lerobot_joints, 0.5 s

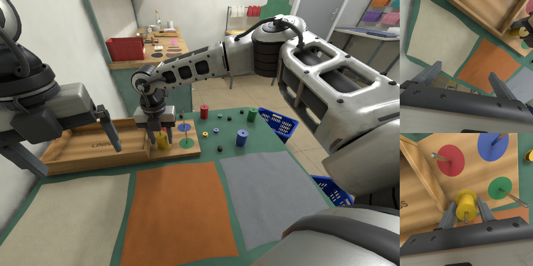R joints 103 22 -114 83 -75 73 81, 497 -95 49, 0 0 -100, -42 -91 0, 48. L joints 150 13 -136 109 -34 61 -125, 370 70 195, 0 0 -100, 0 -100 0, 110. Torso joints 330. Base. Head -28 42. Camera 114 -39 410, 66 -35 -67, -47 -88 0
{"right_j1.pos": 102.9, "right_j2.pos": 21.7, "right_j3.pos": -114.2, "right_j4.pos": 83.2, "right_j5.pos": -75.4, "right_j6.pos": 72.7, "right_j7.pos": 81.5, "right_grip.pos": 43, "left_j1.pos": 149.7, "left_j2.pos": 13.0, "left_j3.pos": -136.0, "left_j4.pos": 108.7, "left_j5.pos": -34.2, "left_j6.pos": 60.8, "left_j7.pos": -125.3, "left_grip.pos": 100, "t1.pos": 329.8, "forward.pos": 0.0, "left.pos": 0.0, "turn_left.pos": 0.0, "pan.pos": -27.9, "tilt.pos": 42.1}

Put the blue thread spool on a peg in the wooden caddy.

{"right_j1.pos": 109.8, "right_j2.pos": 23.3, "right_j3.pos": -110.0, "right_j4.pos": 83.5, "right_j5.pos": -70.6, "right_j6.pos": 80.7, "right_j7.pos": 80.2, "right_grip.pos": 43, "left_j1.pos": 149.7, "left_j2.pos": 12.9, "left_j3.pos": -136.0, "left_j4.pos": 108.7, "left_j5.pos": -34.2, "left_j6.pos": 60.9, "left_j7.pos": -125.3, "left_grip.pos": 100, "t1.pos": 329.8, "forward.pos": 0.0, "left.pos": 0.0, "turn_left.pos": 0.0, "pan.pos": -27.8, "tilt.pos": 42.2}
